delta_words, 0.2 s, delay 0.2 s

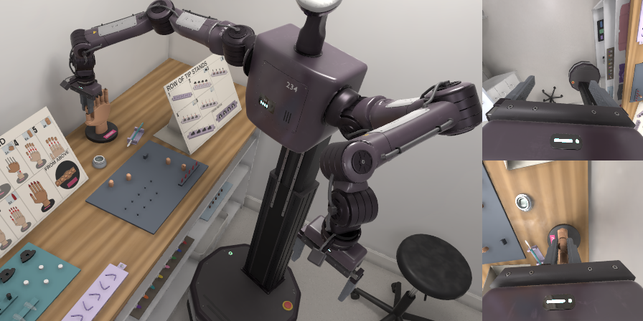R -419 1062 1379, 0 100 0, -88 0 47, 17. L 276 739 512, 0 100 0, -72 0 70, 110. Base. Camera 2064, 10 66 74, 99 -15 0

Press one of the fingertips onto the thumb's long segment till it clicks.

R right 1 down 6 close 17 L right 0 tipaway 0
